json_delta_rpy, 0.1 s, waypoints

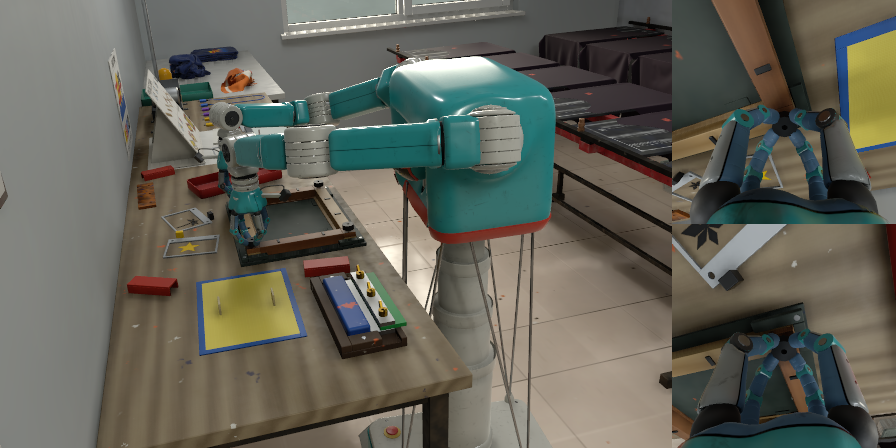R 526 -362 51, 0 0 -100, -80 -59 0, 20, tips 0 -16 123, 16 0 122, 0 17 123, -17 0 123. L 487 -55 51, 1 0 -100, -53 85 0, 20, tips 0 17 123, 16 0 122, 0 -16 123, -17 0 122. Base. Camera 428 1283 672, -9 -91 -41, -99 13 -6

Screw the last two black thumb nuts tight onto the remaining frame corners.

{"right": {"position": {"x": 0.1, "y": -0.6, "z": -0.1}, "rotation": {"roll": -0.2, "pitch": 0.0, "yaw": 5.1}, "grip": 0.06, "thumb": {"thumb_x": 0.0, "thumb_y": 1.0, "thumb_z": -0.5}, "index": {"index_x": -2.0, "index_y": 0.0, "index_z": -1.0}, "middle": {"middle_x": 0.0, "middle_y": -1.9, "middle_z": -0.9}, "ring": {"ring_x": 1.9, "ring_y": 0.0, "ring_z": -1.0}}, "left": {"position": {"x": -0.3, "y": 0.3, "z": -0.5}, "rotation": {"roll": 0.0, "pitch": 0.1, "yaw": 4.8}, "grip": 0.05, "thumb": {"thumb_x": 0.0, "thumb_y": -0.9, "thumb_z": -0.4}, "index": {"index_x": -1.5, "index_y": 0.0, "index_z": -1.0}, "middle": {"middle_x": 0.0, "middle_y": 2.0, "middle_z": -1.0}, "ring": {"ring_x": 1.9, "ring_y": 0.0, "ring_z": -0.9}}, "base": {"forward": -0.1, "left": 0.1, "turn_left": -0.1}}
